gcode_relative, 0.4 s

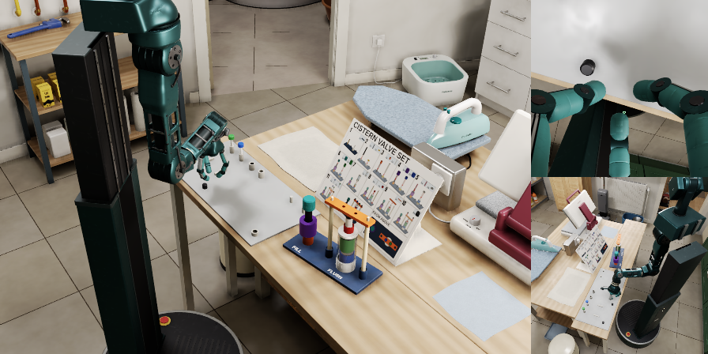R 119 296 91, 1 0 -100, 56 -83 1, 31, tips 0 -24 152, 21 12 153, -20 12 153. Base. Camera 620 -1556 1431, -14 80 -58, 99 16 -1

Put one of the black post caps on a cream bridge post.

G91 G1 X-29.5 Y20.4 Z-31.6 A-0.3 B0.2 C4.6 S30.9
